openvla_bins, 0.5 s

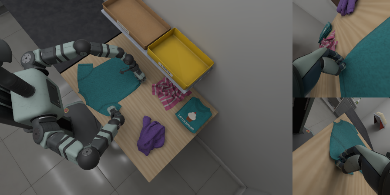R -234 111 1146, -8 31 95, -53 -82 22, 0, tips 14 39 99, 17 51 103, 3 51 103, -10 53 102. L -48 -126 1238, 0 33 94, -79 -58 20, 0, tips 15 -40 99, 17 -52 104, 4 -53 103, -10 -55 102. Base. Camera 1963, 6 -32 -95

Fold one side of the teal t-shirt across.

126 125 130 128 128 128 0 128 132 127 128 124 128 128 124 128 128 125 128 125 126 130 128 128 128 0 128 125 127 128 133 127 128 131 127 128 131 128 128 128 128
